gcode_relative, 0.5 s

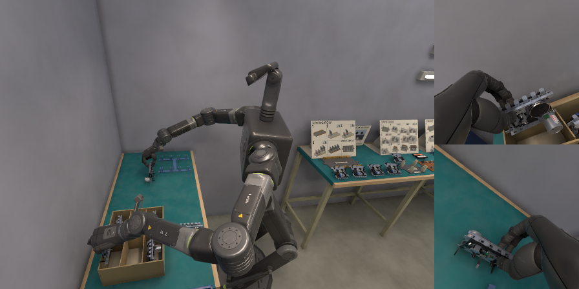R 595 -229 865, -5 0 -100, 98 21 -5, 9, tips 15 33 124, 25 57 126, 7 58 125, -10 43 56, -22 42 51. L 551 391 971, 33 -20 -92, -92 -31 -26, 8, tips 16 -35 124, 23 -57 125, 7 -59 123, -10 -43 56, -22 -42 51. Base. Camera 179 865 1686, 1 -87 -50, -100 -5 8

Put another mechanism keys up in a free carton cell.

T1 G91 G1 X1.3 Y0.8 Z-0.7 A-0.1 B0.1 C0.0 S0.0
T1 M100 (thumb) 1.5 0.2 0.9
T2 G91 G1 X1.9 Y1.3 Z10.2 A0.0 B0.0 C0.0 S0.0
